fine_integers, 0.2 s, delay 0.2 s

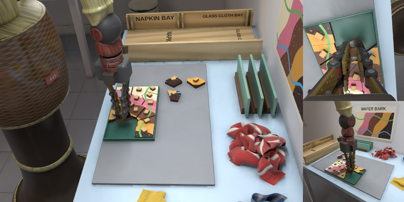R 473 -11 83, 0 1 -100, -98 -21 0, 13. Camera 970 -655 768, -40 66 -64, 89 45 -9
47322,-1119,8317,-24369,19723,38,1258

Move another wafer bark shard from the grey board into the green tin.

46217,-5603,6939,-21829,22579,-114,1072
